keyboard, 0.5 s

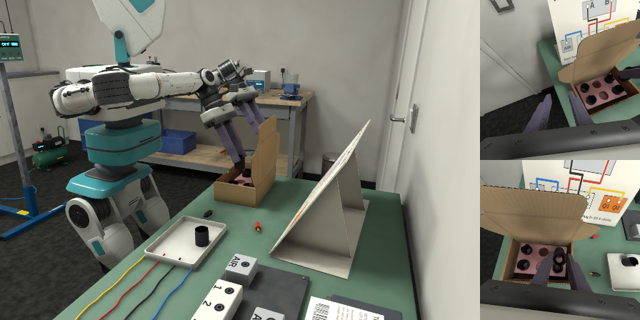R -2 337 980, 43 87 -22, -45 0 -89, 34. L 80 300 1196, 49 79 -36, -59 0 -80, 43. Base. Camera 479, 0 33 94, 100 0 0

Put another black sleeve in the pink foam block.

R> d48 f53 w36 i1 q2 j2 x10
